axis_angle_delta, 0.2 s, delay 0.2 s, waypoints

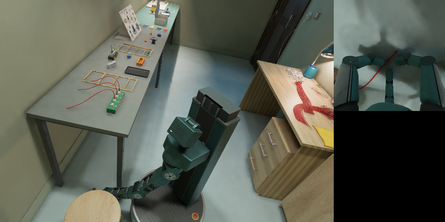R 405 -310 9, 0 0 -100, -81 59 0, 26, tips 0 -22 137, 18 11 137, -18 11 137. Base. Camera 619 427 1620, -54 -56 -62, -79 58 16

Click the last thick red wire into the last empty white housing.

position: 0.0 0.0 -1.0; gripper: 2.6; thumb: 0.0 0.0 -0.1; index: 0.0 0.0 0.0; middle: 0.0 -0.1 -0.1
base: 0.0 0.0 0.0
